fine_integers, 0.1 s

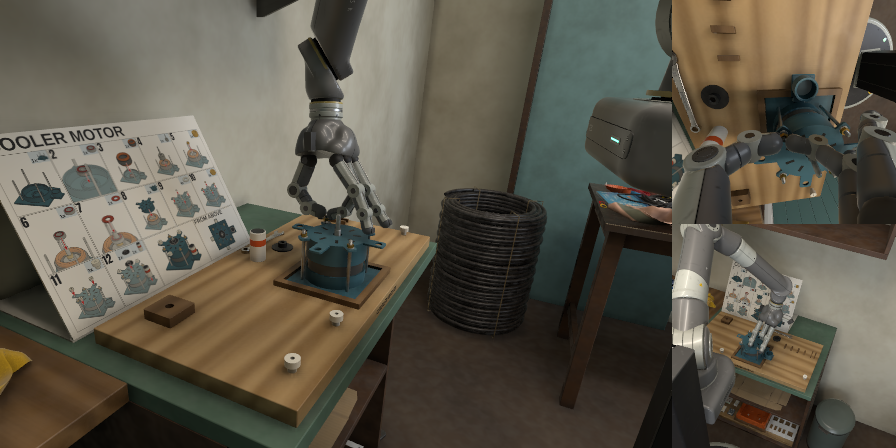R 548 -85 120, -11 15 -98, -98 15 14, 3, tips 0 -14 157, 30 103 173, 0 12 160, -30 96 176. Camera 305 635 379, 28 -90 -34, -95 -32 6
54782,-8489,11962,-20146,23791,2961,280,0,-1404,15748,3035,10330,17329,0,1206,16024,-3034,9567,17556

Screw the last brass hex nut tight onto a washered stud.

54673,-8544,11872,-21526,22440,2996,283,0,-1504,15748,3034,10399,17238,0,1306,16024,-3034,9530,17573
